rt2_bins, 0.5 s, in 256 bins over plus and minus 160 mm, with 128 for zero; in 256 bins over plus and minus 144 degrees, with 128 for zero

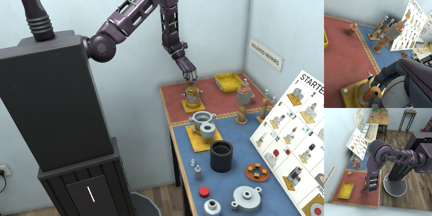R 157 -514 114, 0 -1 -100, -92 -40 0, 16, tips 13 24 104, 20 53 105, 4 54 105, -8 35 47, -18 34 43. Base. Camera -776 -179 645, 81 -16 -56, -27 -96 -11

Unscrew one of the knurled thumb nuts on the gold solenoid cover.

0 128 129 127 128 128 174 250 128 128 128 128 128 128 128 128 128 128 128 128 128 128 128 128 128 128
